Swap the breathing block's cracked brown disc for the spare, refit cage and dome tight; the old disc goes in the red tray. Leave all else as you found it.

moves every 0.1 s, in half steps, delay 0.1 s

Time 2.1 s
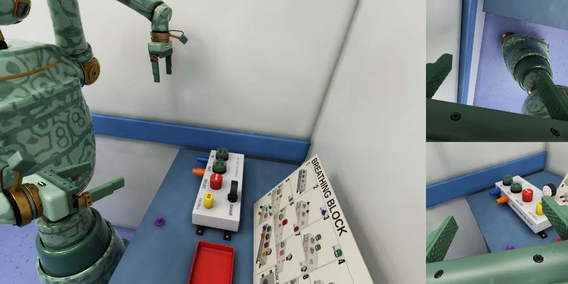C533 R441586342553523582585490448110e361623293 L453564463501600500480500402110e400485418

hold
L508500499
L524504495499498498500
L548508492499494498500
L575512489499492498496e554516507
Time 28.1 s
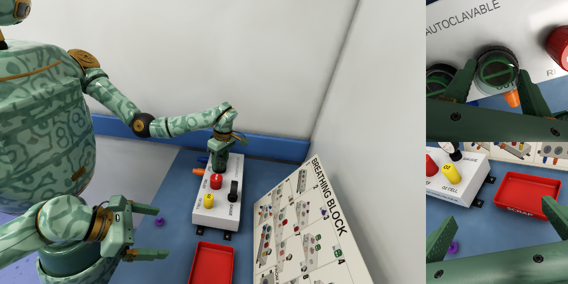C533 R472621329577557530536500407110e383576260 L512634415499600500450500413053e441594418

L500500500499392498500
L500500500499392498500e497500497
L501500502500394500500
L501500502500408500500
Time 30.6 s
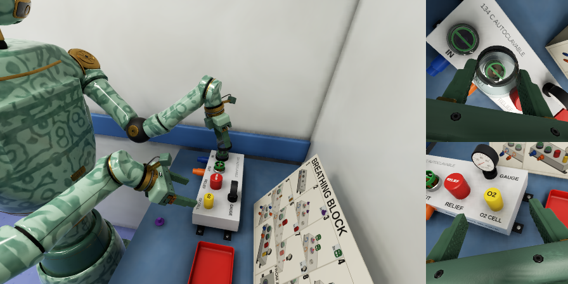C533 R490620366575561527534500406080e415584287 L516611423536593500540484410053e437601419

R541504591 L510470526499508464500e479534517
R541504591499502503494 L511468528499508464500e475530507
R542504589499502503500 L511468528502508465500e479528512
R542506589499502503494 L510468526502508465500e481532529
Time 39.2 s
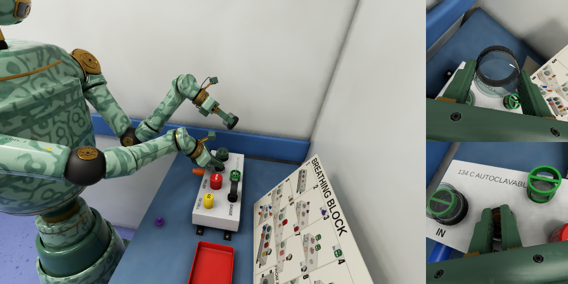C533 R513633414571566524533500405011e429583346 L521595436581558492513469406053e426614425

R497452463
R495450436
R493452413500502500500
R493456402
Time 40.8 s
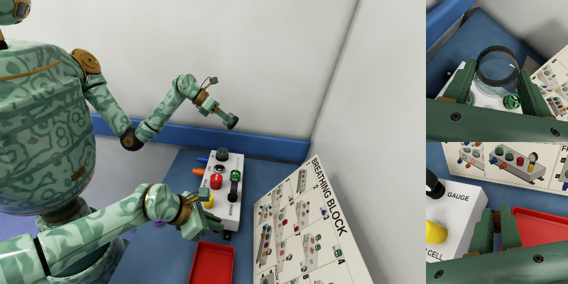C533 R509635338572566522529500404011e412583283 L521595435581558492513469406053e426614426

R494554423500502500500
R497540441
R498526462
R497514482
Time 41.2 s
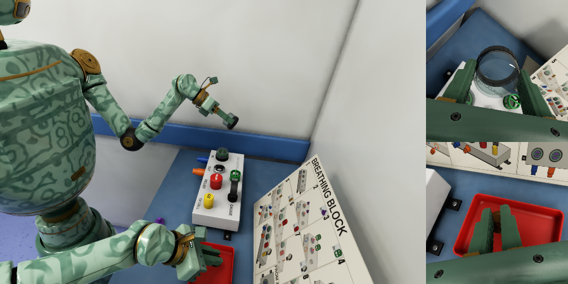C533 R508644324572566522529500404011e408584279 L521595435581558492513469406053e426614425

hold
hold
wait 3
R499498503
hold
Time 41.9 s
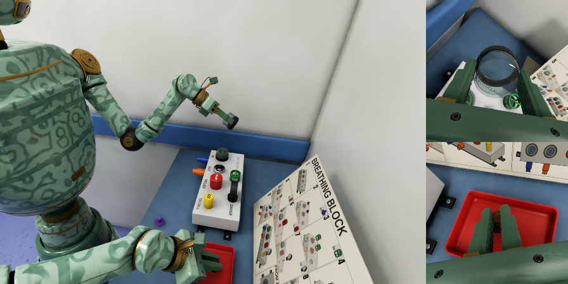C533 R508645324572566522529500404011e408585279 L521595435581558492513469406053e426614425

R499498503
hold
hold
R500508500
R500518500
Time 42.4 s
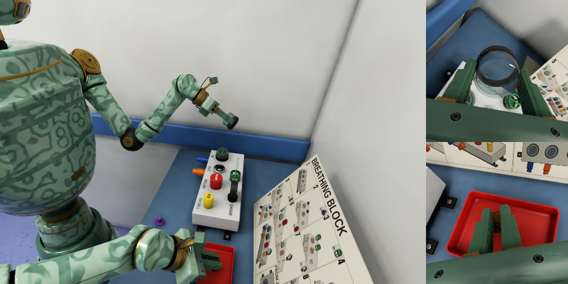C533 R508645324572566522529500404011e408585280 L521595435581558492513469406053e426614425

R498530501
R499536498
R499532498
R500524500
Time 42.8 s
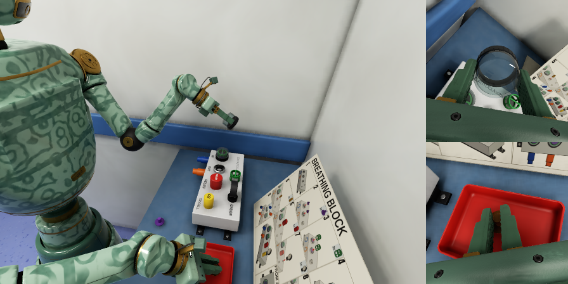C533 R508652324572566522529500404011e408588282 L521595435581558492513469406053e426614425

R498514501
R498508501500500500515
hold
hold
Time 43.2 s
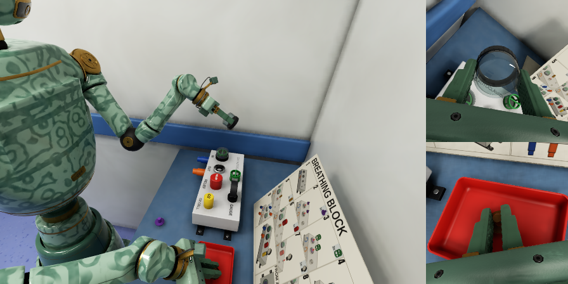C533 R508655324572566522529500404026e409589283 L521595435581558492513469406053e426614425

hold
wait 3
R500484500
R498470501
R488462509
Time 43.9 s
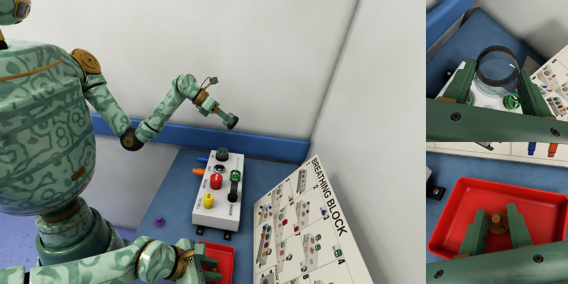C533 R508653324572566522529500404026e408588282 L521595435581558492513469406053e426614425

R475462520499500498504
R455470540501498497500
R438482558501498497504
R430490563500498496500
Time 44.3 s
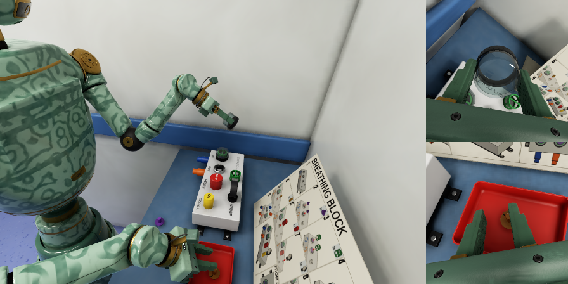C533 R500646331573565522529500404034e403590278 L521595435581558492513469406053e426614425

R429496566502498495504
R427500566
R429502566501498497503
R429506566502498495500
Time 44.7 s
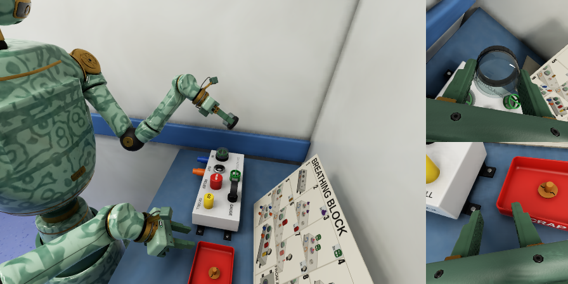C533 R485645345574563523530500405041e397597279 L521595435581558492513469406053e426614425

R427508566502498495504
R430512563500498496500e471548526
R437516560501498497500e472546528
R454512543501498497500
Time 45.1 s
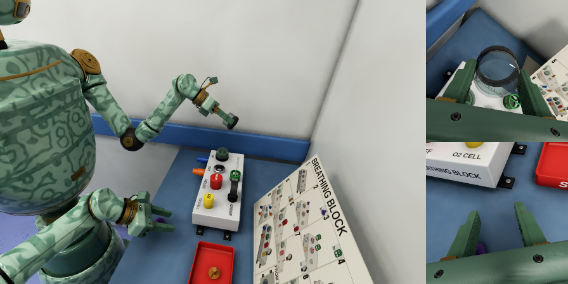C533 R469647359576560525532500405045e391608284 L521595435581558492513469406053e426614425

R470508528
R485504512
R495500504
hold
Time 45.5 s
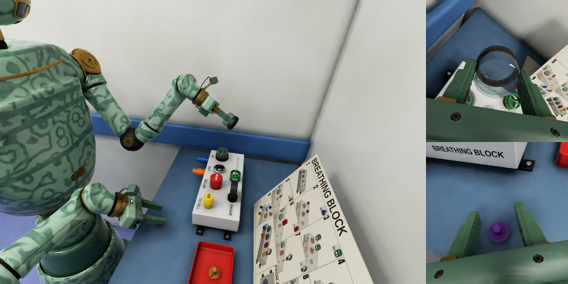C533 R463649364576559526532500405045e389610286 L521595435581558492513469406053e426614425

hold
hold
R500500500
R499500498
R499500498
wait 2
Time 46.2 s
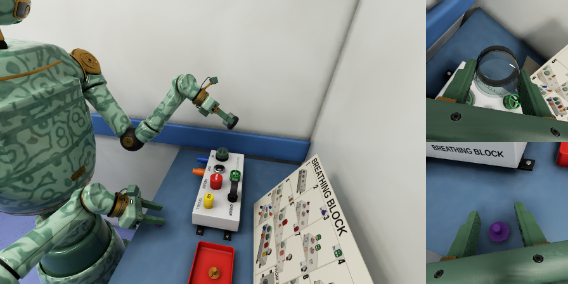C533 R463649364576559526532500405045e389610285 L521595435581558492513469406053e426614425

R497512503500500500487
R494524507
R492528507
R493526505
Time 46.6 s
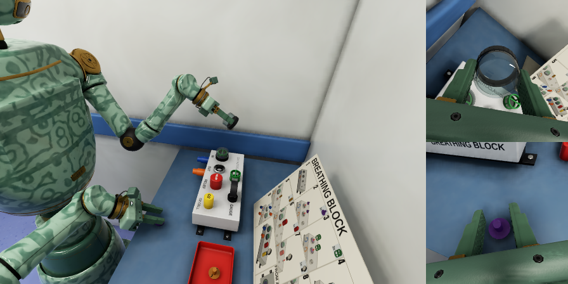C533 R462653365576559526532500405032e388612287 L521595435581558492513469406053e426614425

R494518502
R498508501
hold
hold
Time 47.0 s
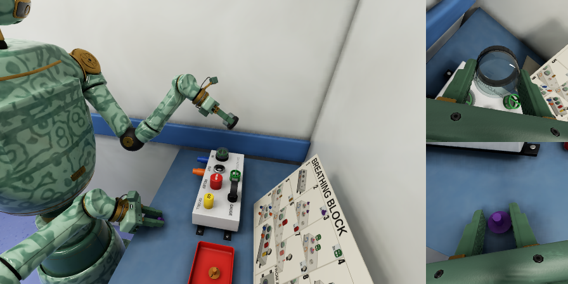C533 R462656365576559526532500405032e387613288 L521595435581558492513469406053e426614425

R500500500500500500477
hold
hold
R498498501
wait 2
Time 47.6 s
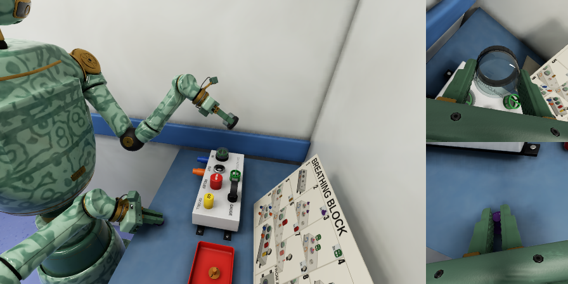C533 R462656366576559526532500405011e387613288 L521595435581558492513469406053e426614425

hold
R500484500
R503468501
R514456514
R528452530
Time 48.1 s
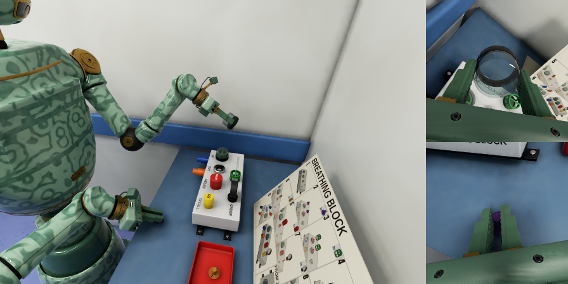C533 R463650367576559526532500405011e389612288 L521595435581558492513469406053e426614425

R547448546
R558448557
R562446562
R563444564
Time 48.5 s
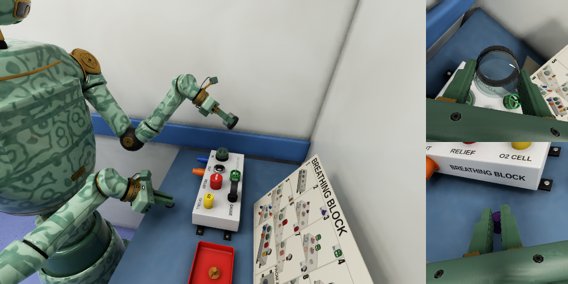C533 R474640377576559526532500405011e403610299 L521595435581558492513469406053e426614425

R562446562
R562446562
R565450563
R568458566
